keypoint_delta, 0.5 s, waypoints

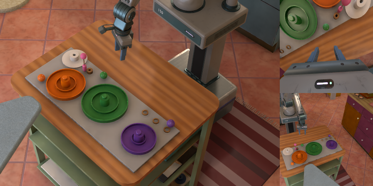R -44 1429 1386, -8 100 -3, -38 0 92, 51. Camera 1577, 2 77 63, 100 -3 0

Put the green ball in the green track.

R437579476479498494499500501
